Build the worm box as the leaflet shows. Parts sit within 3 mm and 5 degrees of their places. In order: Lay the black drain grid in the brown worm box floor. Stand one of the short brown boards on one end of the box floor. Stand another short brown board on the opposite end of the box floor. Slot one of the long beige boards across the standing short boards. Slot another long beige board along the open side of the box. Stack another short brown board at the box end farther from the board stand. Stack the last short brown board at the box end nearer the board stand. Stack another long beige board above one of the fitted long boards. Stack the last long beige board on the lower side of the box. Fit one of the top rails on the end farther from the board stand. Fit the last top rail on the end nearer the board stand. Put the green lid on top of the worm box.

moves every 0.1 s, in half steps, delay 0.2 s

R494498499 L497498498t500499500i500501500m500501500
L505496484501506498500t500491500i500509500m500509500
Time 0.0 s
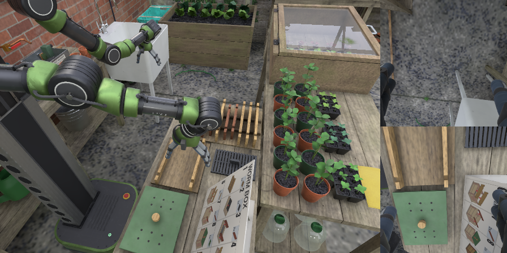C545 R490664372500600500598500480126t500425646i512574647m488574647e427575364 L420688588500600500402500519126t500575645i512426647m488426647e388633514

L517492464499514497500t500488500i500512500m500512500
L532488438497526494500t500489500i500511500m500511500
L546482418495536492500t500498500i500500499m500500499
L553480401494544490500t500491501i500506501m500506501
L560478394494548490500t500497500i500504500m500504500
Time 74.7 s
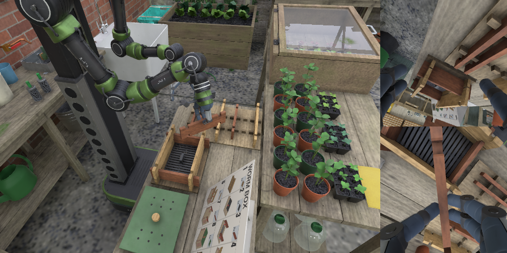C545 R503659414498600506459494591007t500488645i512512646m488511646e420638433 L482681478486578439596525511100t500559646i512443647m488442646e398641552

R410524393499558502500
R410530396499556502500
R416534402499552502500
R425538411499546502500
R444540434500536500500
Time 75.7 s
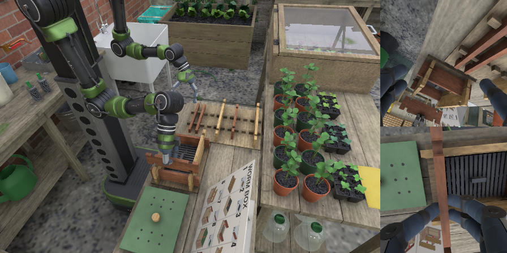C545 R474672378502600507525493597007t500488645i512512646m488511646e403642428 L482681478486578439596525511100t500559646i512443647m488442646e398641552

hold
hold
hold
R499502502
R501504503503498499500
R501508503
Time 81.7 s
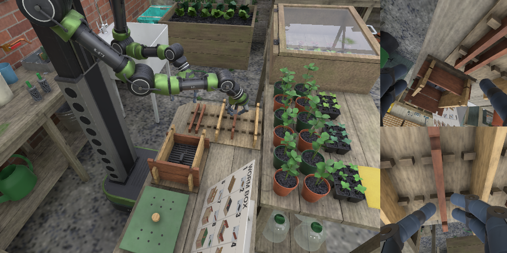C545 R547692462502596528403495523020t500481646i512518647m488518647e444625441 L482681478486578439596525511100t500559646i512443647m488442646e398641552

R498532499
R497526501
R497516501
hold
hold
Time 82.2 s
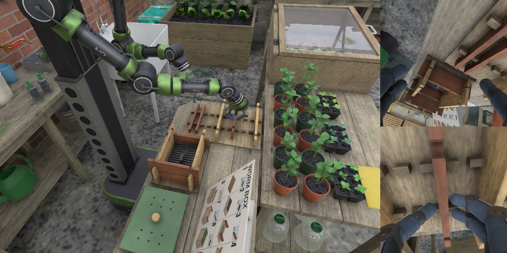C545 R548699461500596528403493523020t500481646i512518647m488518647e447623441 L482681478486578439596525511100t500559646i512443647m488442646e398641552

hold
Rt500505500i500496500m500495500
Ri500495500
Rt500505500i500495500m500495500
Rt500505500i500495500m500494500
Rt500505500i500495500m500495500
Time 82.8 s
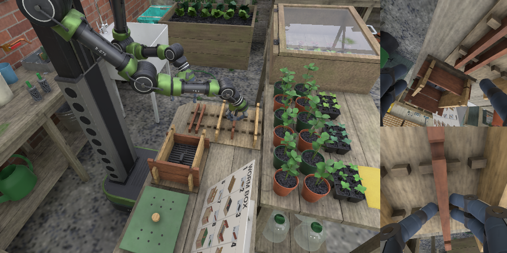C545 R548700461500596528403494523014t500484646i512515647m488515647e447623441 L482681478486578439596525511100t500559646i512443647m488442646e398641552

Rt500502499i500499499m500499499
Rt500507496i500495497m500495497
Rt500513493i500491495m500490495
R498494499t500516493i500488495m500487495
R497472498
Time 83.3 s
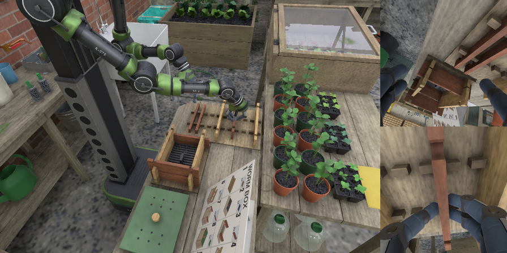C545 R548700461500596528403494523009t500487646i512513647m488513647e447623441 L482681478486578439596525511100t500559646i512443647m488442646e398641552

R493444496500504500500t500514494
R482416492500514500500
R464398486500526500500
R442396477500540500500
R425404470500554500500
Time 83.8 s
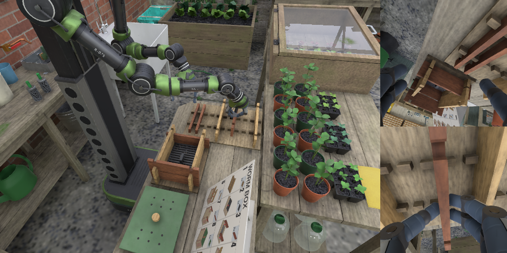C545 R547692461501596528404494526007t500488645i512512646m488512646e444625441 L482681478486578439596525511100t500559646i512443647m488442646e398641552

R416418465500562500500
R413430463500566500500
R414442461500566500500
R412452460501566503500
R412464457501566503500
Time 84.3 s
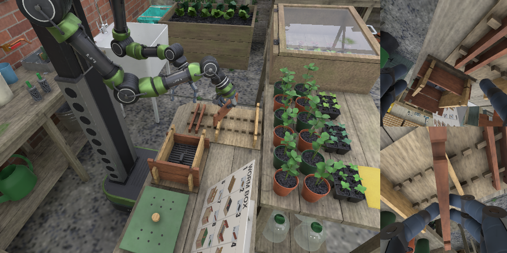C545 R532672454513596525422494562007t500488645i512512646m488512647e426635440 L482681478486578439596525511100t500559646i512443647m488442646e398641552

R408474455501566503500
R406490454499566502500
R406502451499566502500
R402514449499566502500
R403522448499564502500
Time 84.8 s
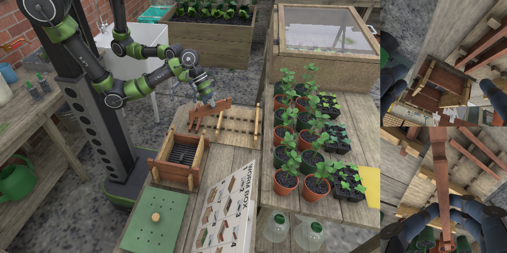C545 R512664444524596517462493592007t500488645i512512646m488512647e412640438 L482681478486578439596525511100t500559646i512443647m488442646e398641552

R408528451499562502500
R417532456499556502500
R436538467500544500500
R458540477500528500500
R477528489499514502500
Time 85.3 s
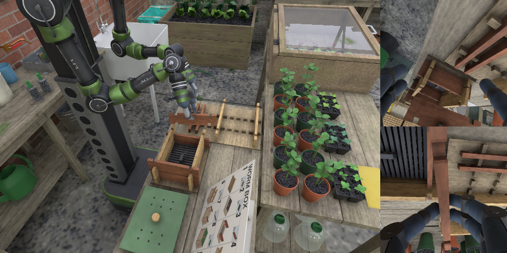C545 R492669432529596503510493599007t500488645i512512646m488512647e397643436 L482681478486578439596525511100t500559646i512443647m488442646e398641552

hold
hold
hold
hold
hold
